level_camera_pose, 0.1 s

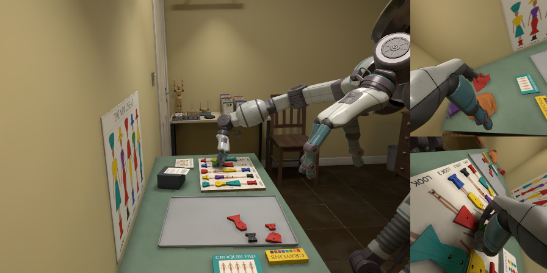R 66 624 1659, -30 95 -4, 2 -3 -100, 9, tips 24 38 132, 26 79 135, 9 55 82. L 277 242 640, -2 100 -1, 93 3 36, 119, tips 22 14 152, 30 -130 154, 6 -130 154. Base. Camera 645, -1 26 96, 100 2 0
R517656665470595496502497400009t500500500i500500500m500500500 L569561410498600499593503536119t500500500i500500500m500500500 B500500500

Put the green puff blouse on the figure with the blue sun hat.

R517658665470595496502497400007t500502500i500498500
